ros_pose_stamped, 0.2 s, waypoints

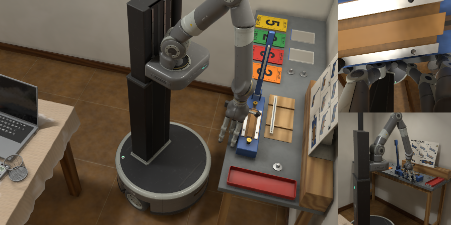R 421 0 26, 0 -1 -100, 19 -98 1, 13, tips 0 -20 175, 30 99 175, 0 17 178, -30 95 176. Base. Camera 921 -1196 1495, -40 54 -74, 79 61 2
pose: {position: {x: 0.4215, y: -0.0001, z: 0.0263}, orientation: {x: 0.995, y: 0.097, z: 0.000, w: 0.003}}
gripper: {position: 0.0128}
thumb: {thumb_x: 0.0000, thumb_y: -0.0196, thumb_z: 0.1754}
index: {index_x: 0.0303, index_y: 0.0991, index_z: 0.1751}
middle: {middle_x: 0.0000, middle_y: 0.0165, middle_z: 0.1780}
ring: {ring_x: -0.0303, ring_y: 0.0948, ring_z: 0.1760}
base: {forward: 0.0000, left: 0.0000, turn_left: 0.000}

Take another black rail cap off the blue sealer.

pose: {position: {x: 0.4217, y: 0.0007, z: 0.0258}, orientation: {x: 0.995, y: 0.097, z: 0.002, w: 0.003}}
gripper: {position: 0.0198}
thumb: {thumb_x: 0.0000, thumb_y: -0.0234, thumb_z: 0.1756}
index: {index_x: 0.0303, index_y: 0.0989, index_z: 0.1752}
middle: {middle_x: 0.0000, middle_y: 0.0209, middle_z: 0.1782}
ring: {ring_x: -0.0303, ring_y: 0.0946, ring_z: 0.1760}
